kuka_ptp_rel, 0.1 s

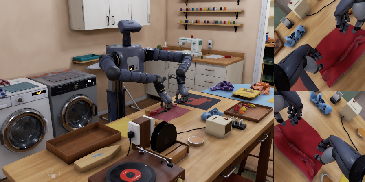R joints 88 33 -103 102 74 -60 59, 499 -58 64, -36 4 -93, 89 31 -33, 17, tips 15 31 124, 21 63 126, 4 63 125, -12 64 122, -28 65 109. L joints 83 42 -97 107 71 -64 58, 490 110 64, -35 -6 -93, -91 24 33, 17, tips 15 -31 124, 21 -63 125, 4 -63 125, -13 -63 122, -28 -65 109. Torso joints 727. Base. Camera 1618 -1371 734, -70 65 -30, 69 73 -2

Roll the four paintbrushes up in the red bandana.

R: PTP_REL {A1 0.05, A2 0.16, A3 0.02, A4 0.30, A5 -0.67, A6 0.16, A7 0.35}
R: GRIP(17.2)
L: PTP_REL {A1 0.06, A2 0.05, A3 0.01, A4 0.24, A5 -0.72, A6 0.09, A7 0.33}
L: GRIP(17.1)
